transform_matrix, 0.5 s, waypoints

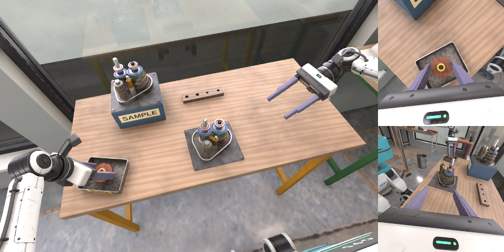R 545 -169 136, -14 89 -44, 99 16 1, 81. L 530 491 48, 26 -22 -94, -65 -76 0, 70. Base. Camera 198 235 684, 55 -12 -83, -27 -96 -5
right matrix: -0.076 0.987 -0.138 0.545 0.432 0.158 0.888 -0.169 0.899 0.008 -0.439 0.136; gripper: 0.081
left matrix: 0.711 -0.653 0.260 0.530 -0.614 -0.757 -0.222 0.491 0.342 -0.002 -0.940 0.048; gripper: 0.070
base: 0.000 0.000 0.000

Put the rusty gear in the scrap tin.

right matrix: -0.076 0.988 -0.138 0.545 0.430 0.157 0.889 -0.169 0.899 0.008 -0.437 0.136
left matrix: 0.711 -0.653 0.261 0.530 -0.614 -0.757 -0.222 0.490 0.343 -0.003 -0.939 0.019; gripper: 0.085
